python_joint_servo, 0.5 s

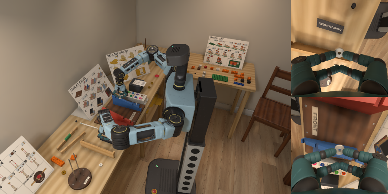R joints 109 55 -124 101 97 -71 42, 471 -275 144, 0 0 -100, 100 0 0, 11, tips 19 -13 108, 19 14 108, -19 6 108, -19 -5 108. L joints 96 33 -113 96 93 -69 62, 474 126 114, 1 0 -100, -100 0 -1, 11, tips 19 13 108, 19 -14 108, -19 -5 108, -19 6 108. Torso joints 713. Base. Camera 126 985 1212, 9 -77 -64, -99 -13 1
right.servo_j([1.895, 0.960, -2.159, 1.771, 1.698, -1.231, 0.734])
right.gripper.move(0.011)
right.move_thumb(0.019, -0.013, 0.108)
right.move_index(0.019, 0.014, 0.108)
right.move_middle(-0.019, 0.006, 0.108)
right.move_ring(-0.019, -0.005, 0.108)
left.servo_j([1.682, 0.575, -1.978, 1.680, 1.625, -1.212, 1.074])
left.gripper.move(0.011)
left.move_thumb(0.019, 0.013, 0.108)
left.move_index(0.019, -0.014, 0.108)
left.move_middle(-0.019, -0.005, 0.108)
left.move_ring(-0.019, 0.006, 0.108)
torso.move(0.713)
base.move(0.000, 0.000, 0.000)

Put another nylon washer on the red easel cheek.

right.servo_j([1.904, 0.973, -2.160, 1.793, 1.691, -1.233, 0.745])
right.gripper.move(0.000)
right.move_thumb(0.019, -0.008, 0.105)
right.move_index(0.019, 0.005, 0.102)
right.move_middle(-0.019, -0.002, 0.102)
right.move_ring(-0.019, 0.003, 0.102)
left.servo_j([1.688, 0.584, -1.980, 1.702, 1.618, -1.211, 1.089])
left.gripper.move(0.000)
left.move_thumb(0.019, 0.008, 0.105)
left.move_index(0.019, -0.005, 0.102)
left.move_middle(-0.019, 0.002, 0.103)
left.move_ring(-0.019, -0.002, 0.103)
base.move(0.077, -0.006, -0.205)
